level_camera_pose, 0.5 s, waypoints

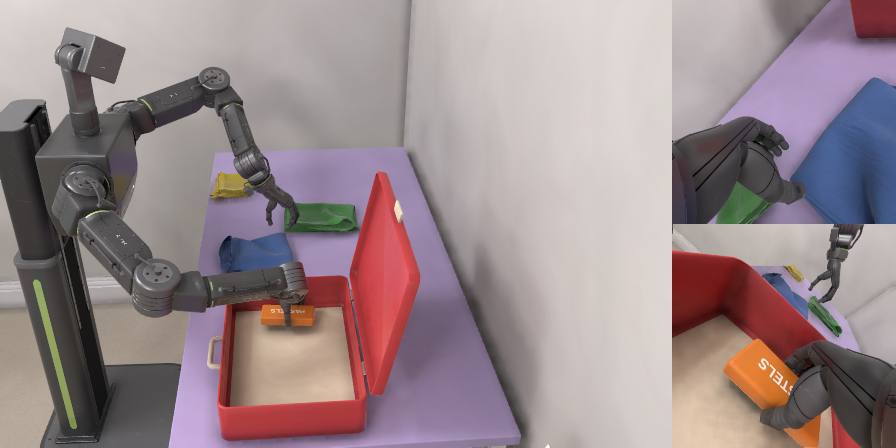R -113 1060 1363, 0 100 2, -5 -2 100, 50, tips 14 7 105, 18 70 105, 4 69 105, -10 69 102, -23 74 92. L -157 1019 1738, -9 100 0, -100 -9 1, 45, tips 13 -11 105, 18 -68 105, 3 -68 106, -11 -69 102, -23 -69 92. Base. Camera 1097, 0 51 86, 100 0 0
R472765591500600502495498600050t500500500i500500500m500500500r500500500l500500500 L461755685491600500400491501045t500500500i500500500m500500500r500500500l500500500 B500500500

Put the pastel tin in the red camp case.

R472766591500600502495498600035t501525496i500487498m500494498r499496499 L461755685492600500400492502044i500499500m500499500
